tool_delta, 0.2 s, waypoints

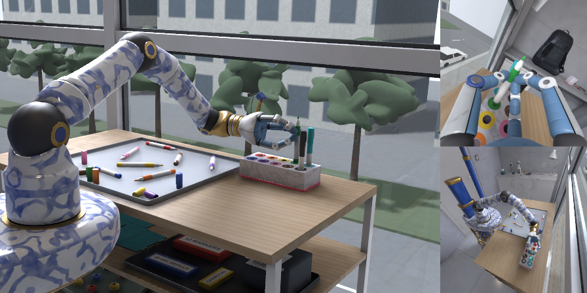R 198 310 1327, 88 0 -47, -47 3 -88, 6, tips 0 -16 146, 6 7 142, -5 7 143. Base. Camera 1222, 1 25 97, 100 -2 0

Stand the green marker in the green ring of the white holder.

R492500500500500500499t500521488i483487486m518485485
